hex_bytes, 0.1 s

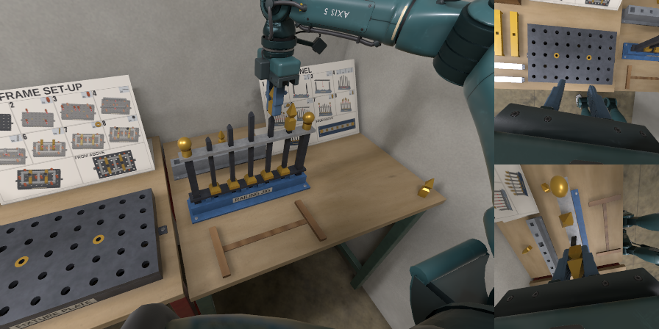R 64 266 498, 1 100 0, 35 -1 -94, 20. L -377 237 155, -7 94 34, 98 0 19, 43. Base. Head -21 42. Camera 568, 0 67 74, 100 0 0

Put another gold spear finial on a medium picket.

7FA7F1842800800800FF18008008008008008009C9800800800800800
